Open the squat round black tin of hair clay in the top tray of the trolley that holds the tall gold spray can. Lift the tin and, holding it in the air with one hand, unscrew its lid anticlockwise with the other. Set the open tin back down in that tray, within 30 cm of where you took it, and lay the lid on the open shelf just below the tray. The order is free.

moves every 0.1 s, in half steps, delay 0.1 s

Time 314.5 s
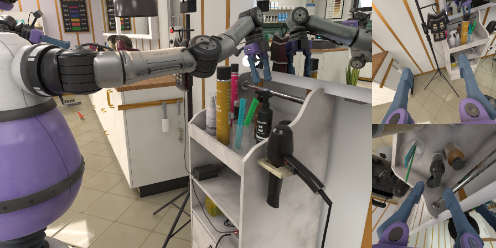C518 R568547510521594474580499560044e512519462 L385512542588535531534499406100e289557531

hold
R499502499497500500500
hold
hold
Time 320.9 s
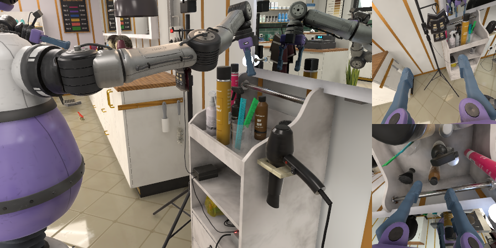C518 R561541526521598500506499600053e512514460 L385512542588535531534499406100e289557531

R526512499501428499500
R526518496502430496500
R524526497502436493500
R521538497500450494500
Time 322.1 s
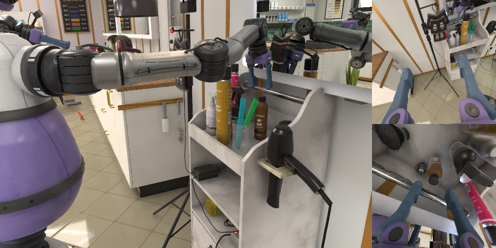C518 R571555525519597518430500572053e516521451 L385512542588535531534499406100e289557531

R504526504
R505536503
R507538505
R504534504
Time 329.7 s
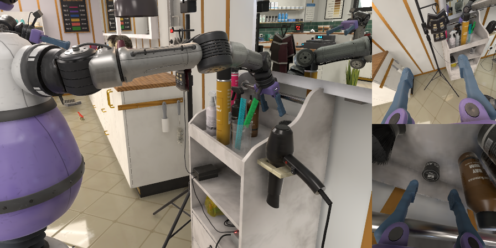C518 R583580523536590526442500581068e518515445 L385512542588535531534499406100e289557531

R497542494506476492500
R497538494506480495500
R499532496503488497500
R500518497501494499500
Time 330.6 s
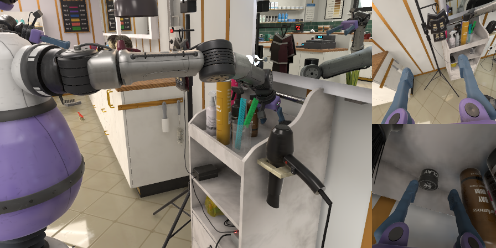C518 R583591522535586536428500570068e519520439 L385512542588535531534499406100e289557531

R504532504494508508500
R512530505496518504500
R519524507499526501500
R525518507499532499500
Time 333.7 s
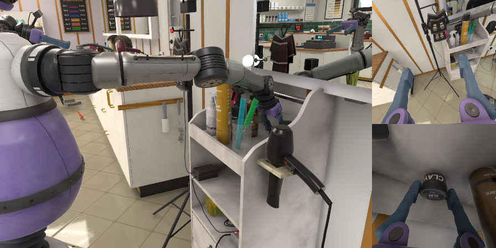C518 R586599523535590527439500579058e516526452 L385512542588535531534499406100e289557531

R481468493501476499500e511474458
R489462497503490497500
R497458500503502497500
R503456503501510499500
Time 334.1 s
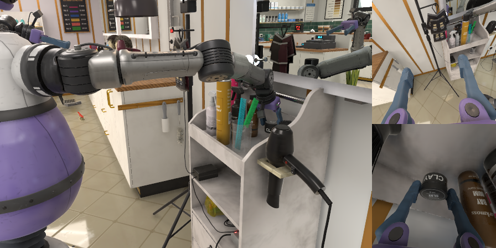C518 R582591522532589533428500570058e519520443 L385512542588535531534499406100e289557531

R505456506499518501500
R505456506497522503500
R503456503496526504500
R497456497495528507500
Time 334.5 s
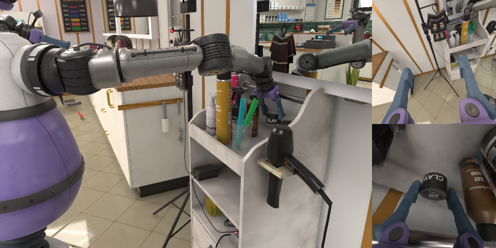C518 R583581523535590527439500579058e518517443 L385512542588535531534499406100e289557531

R488456492495526507500
R481458485495524510500
R473456479495520510500
R467454475495516510500
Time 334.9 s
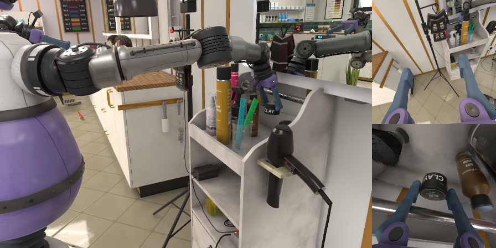C518 R580572521534593517455500589058e518512445 L385512542588535531534499406100e289557531

R462450472495510507500
R462444470498502504500 L500502500500500500482
R464436463500496500500 L501508499500502500500
R463428458500492500500 L506516497500504497500
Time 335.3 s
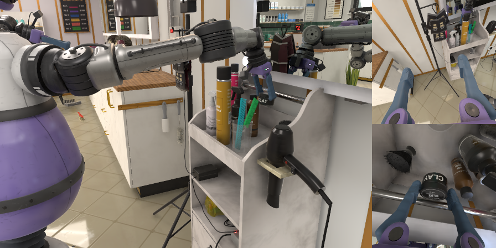C518 R572560514531594514460500592058e519508437 L385513542588535531534499406092e289557531

R460418458500488500500 L509526498500506497500
R458414459501484499500 L513536499500510497500
R445438450500482497500 L517550498500512494500
R425466440500484497500 L521560497499514493500
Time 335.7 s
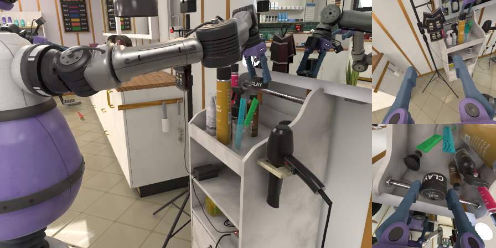C518 R563542505531593518451499587058e520508423 L387519542591533526528499404082e288563528

R414490437501484499500 L524566494499516493500
R410504441501484499500 L526568496499518493500
R403518455501484499500 L527568494499518493500
R398526470500484500500 L527568494499516493500
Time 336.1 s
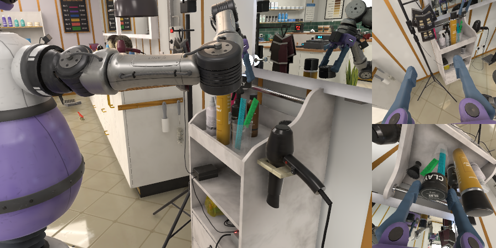C518 R544541491531592523442500581058e519520407 L393534541595528514515497401082e286574519

R396534488500482500500 L527568494500516492500
R398542505501482499500 L529568493500516492500
R401550518501484499500 L532568493499516493500
R406552530501486501500 L532568493499516493500
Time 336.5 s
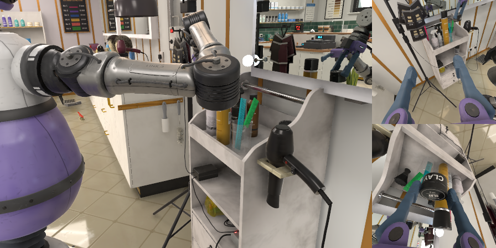C518 R522549490530591528433500574058e517526400 L399549539598522501502496400082e287582510

R409554539501486501500 L532566493500516492500
R408556544503484500500 L533566492500516492500
R410558543503484500500 L532566490499516493500
R413556543503486500500 L535564491499516493500
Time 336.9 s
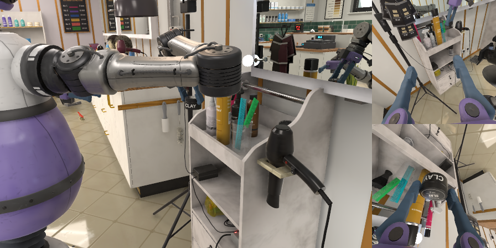C518 R502561498528591532425500567058e519521406 L407564538598516489489496401082e291588504

R413556543503486500500e507456583 L535562491502516493500e542524481
R410556543501486499500 L536564489502516493500
R411556542501486499500 L536564489499514493500
R411558542501484501500 L536562489499514493500
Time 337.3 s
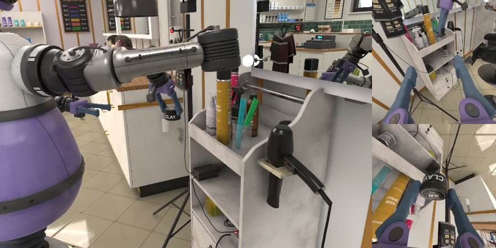C518 R483573507526590535419500559058e520512424 L415578535597510477477497403082e300593500

R411558542503484500500 L536562489500514492500
R410556540503486500500 L539560489500514492500
R410556540503486500500e461502618 L536558489500514494500
R414556539503486500500e453510612 L532552490500512494500
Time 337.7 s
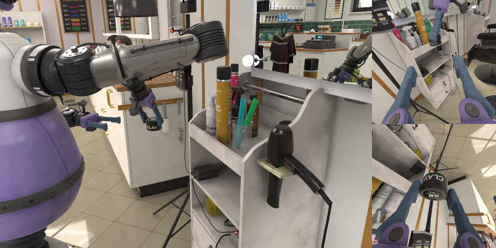C518 R464585516523589539414500550058e515509450 L423592533594503466466498406082e310596498

R424550533501488499500 L526542493500510494500
R435540526500490500500 L522532494500508497500
R455528519501492501500 L514522495
R472518511501494501500 L509512498500502500500
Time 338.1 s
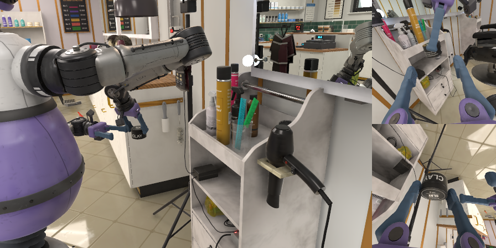C518 R448596523520588542410500543058e505512472 L429601531591500459459500409082e320595499

R488508505 L504506499
R496502501
hold
hold
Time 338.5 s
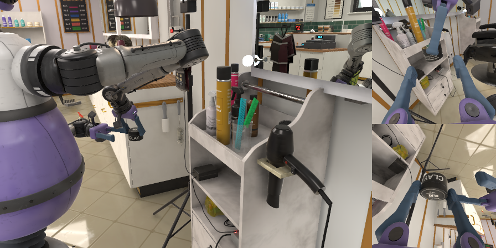C518 R446597524519588543409500542058e503514475 L429602531591500459459500409082e321595499

L513502494
L529502487
L546498480
L555500475
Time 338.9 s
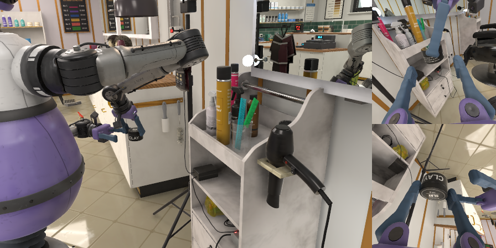C518 R446597524519588543409500542058e503514475 L434602529591500459459500409082e323595499

L551500476
L542500481
L535498485
L531500486
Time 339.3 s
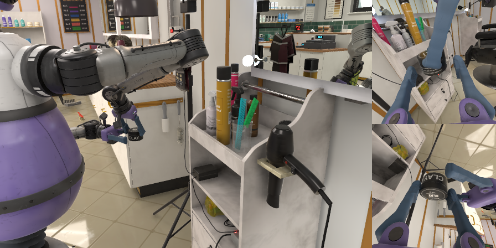C518 R446597524519588543409500542058e503514475 L444602524591500459459500409082e331594498

L520500490e511494506
L512500495e501494510
Le498496507
hold
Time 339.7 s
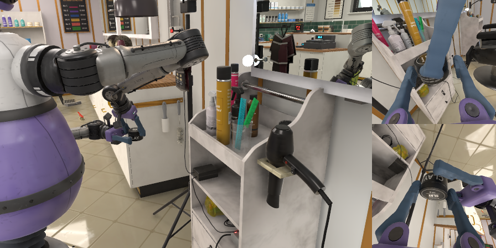C518 R446597524519588543409500542058e503514475 L449602523591500459459500409082e334592499

hold
L500500500500500500460
L500500500500500500460
L500500500500500500460
L500500500500500500460
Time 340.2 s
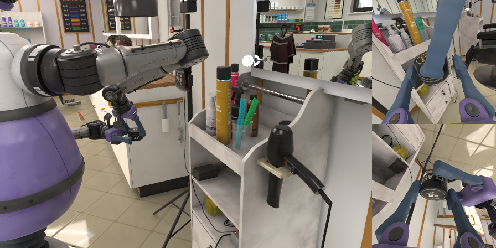C518 R446597524519588543409500542058e503514475 L448602523591500459459500409072e334592499

L499500499500500500490
L499500499500500500490
L500500500500500500490
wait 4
R500500500501500499514
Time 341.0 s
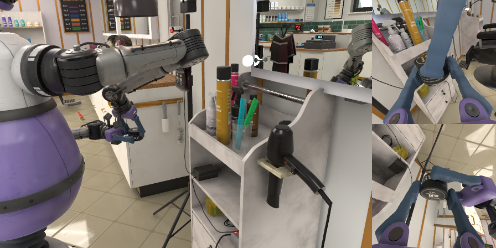C518 R446597524519588543409500541058e503514475 L448602523591500459459500409055e334592499

hold
R500500500500500500500
R500500500 L500498500
R501498501496500501500
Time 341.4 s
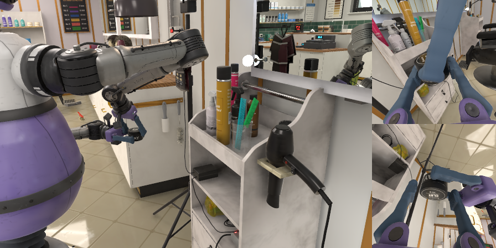C518 R446597524519588543409500542072e503514475 L448602523591500459459500409055e334592499

R501498501488500505500
R503496503478504511500
R503494506466510516500
R501494504468528518500
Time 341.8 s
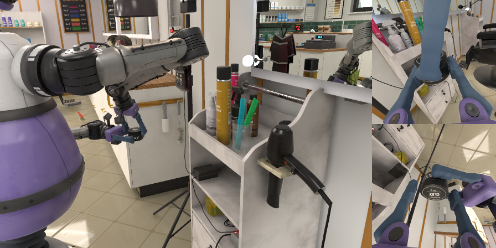C518 R446597524515594531410500544072e503512475 L448602523591500459459500409055e334592499

R499496501479556516500
R500498497488576511500e489504515
R501500499494584508500
R501500499497586505500
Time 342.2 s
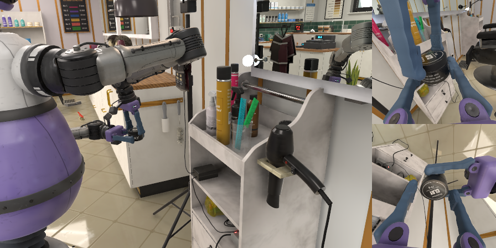C518 R446596525513599511439499579072e502512477 L448602523591500459459500409055e334592499

R500502497498586504500e488502513
R499500499498586504500
R499500499498586504500
R500502497501586504500
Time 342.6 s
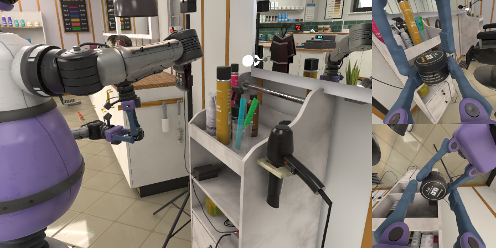C518 R446596524513599500500500600072e500513479 L448602523591500459459500409055e334593499

R500500497501586504500
R500500500501586504500
R499500499503586503500e506504495
R499500499505586503500
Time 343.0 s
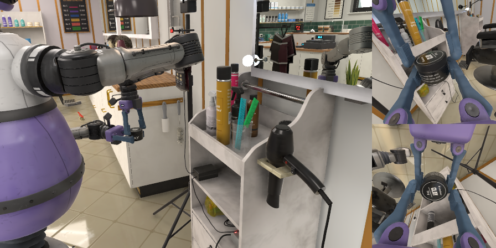C518 R446596524508600494562500579072e500516479 L448602523591500459459500409055e334593499

R499500501505586503500
R499502501504586502500e506500492
R499500501504586502500
R500500500504586502500
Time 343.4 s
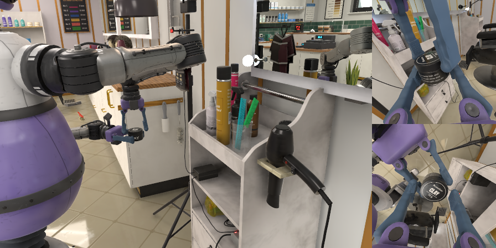C518 R446596524502600494597499524072e502516477 L448602523591500459459500409055e334592499

R500500500506586500500
R500500500504584499500
R499500501504580499500e502494496
R500500500504570499500 Le501498499
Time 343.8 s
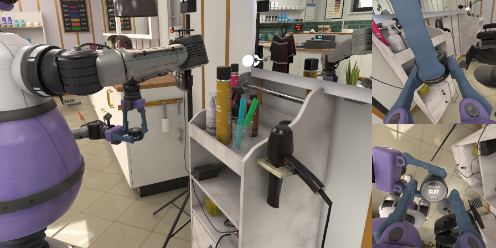C518 R446596524499600498592500461072e504517475 L448602523591500459459500409055e334593499

R500500500503556497500
R500502500501540499500
R500504500500524500500
R500500500500512500460
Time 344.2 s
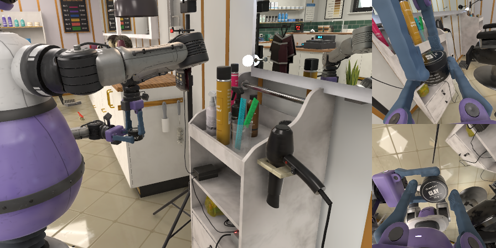C518 R446596524500600500571500429072e503515475 L448602523591500459459500409055e334592499

R500500500500504500460
R500500500500500500460
R500500500500498500460
R500500500500498500490
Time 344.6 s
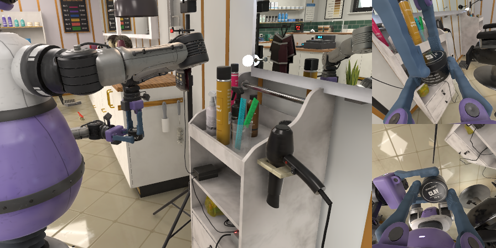C518 R446597524500600500568500427058e504516475 L448602523591500459459500409055e334592499

R500500500500500500490
R500500500500500500490
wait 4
R500500500500478500500
R500500500500452500500
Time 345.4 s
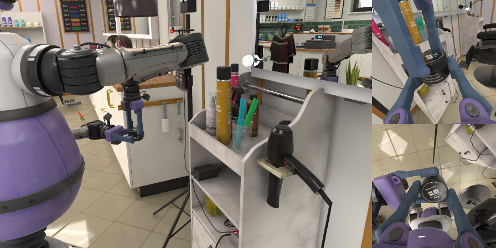C518 R446597524500600500570500428057e504516475 L449602523591500459459500409055e334592499

R499500499500426500500
R500498500500406500500
R500498500500398500500
R500500500500396500500
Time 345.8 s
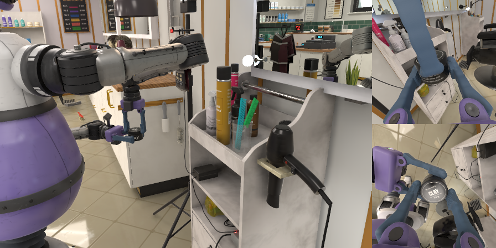C518 R446596524500600500598500479057e504516475 L448602523591500459459500409055e333593498

R500500500500398500500e500494500
R500498500500398500500
R500498500500398500500
R500500500500398500500
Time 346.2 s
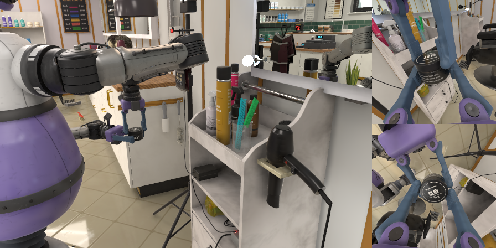C518 R446596524500600500584500554057e504516475 L448602523591500459459500409055e334592499

R500500500500398500500e500496500
R500500500501398501500
R500498500500398500500
R500498500501398499500
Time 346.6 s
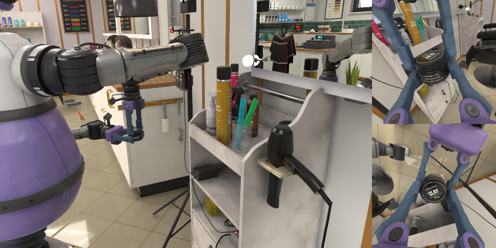C518 R446596524500600500522500598057e504516475 L448602523591500459459500409055e334592499

R500500500501398499500e500494500
R500500500500398500500
R500498500500398500500
R500500500500398500500
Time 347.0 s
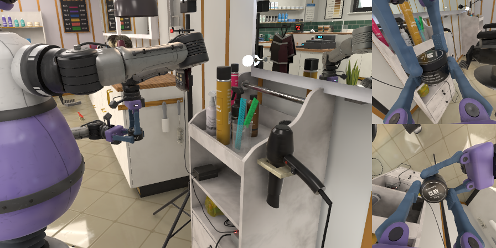C518 R446596524500600500447500585057e504516475 L448602523591500459459500409055e334592499

R500500500500398500500e500496500
R500498500500398500500
R500498500500398500500
R500500500501402501500
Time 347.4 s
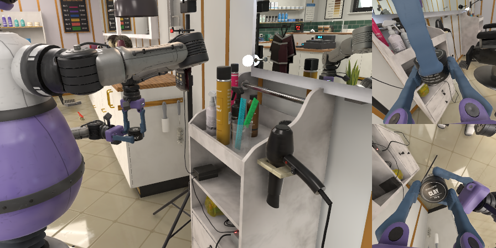C518 R446596524500600500403500524057e503515475 L448602523591500459459500409055e334592499

R500500500501420501500e501496499
R500498500500442500500 Le501500501
R500500500500468500500
R500500500
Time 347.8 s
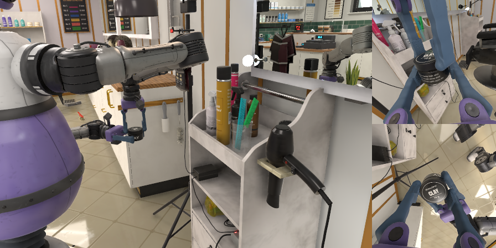C518 R446596524500600500404500470057e504515475 L448602523591500459459500409055e334592499

hold
hold
R500500500500500500515
hold
hold
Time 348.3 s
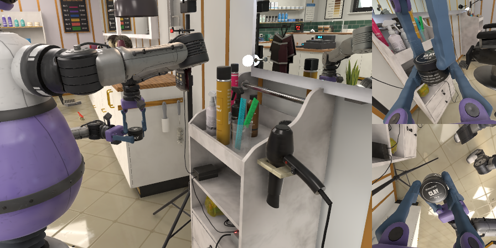C518 R446596524500600500405500469057e504516475 L448602523591500459459500409055e334592499

hold
hold
R500500500506506500500
R499500501511514501500
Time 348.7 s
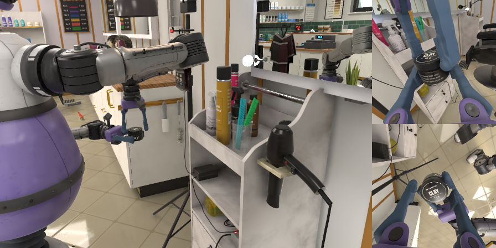C518 R446596524500600500405500469073e504516475 L448602523591500459459500409055e334592499

R499500501517526501500
R499500501523538501500
R500498503531548502500
R500498503537556502500
